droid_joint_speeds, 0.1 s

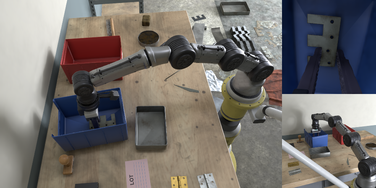R joints -13 55 6 41 0 78 7, 601 142 25, 1 0 -100, -11 99 0, 28. Camera 445 565 775, -1 -59 -81, -100 7 -3

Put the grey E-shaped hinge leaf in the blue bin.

[0.00, 0.13, -0.05, -0.11, 0.00, 0.09, 0.00, 0.47]
